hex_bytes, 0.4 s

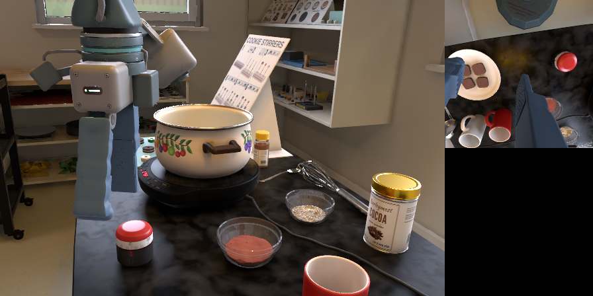R -116 190 419, 0 100 2, 9 -2 100, 76. Base. Camera 397, 1 32 95, 100 -2 0

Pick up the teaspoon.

3C28F081064E81773693C800800800
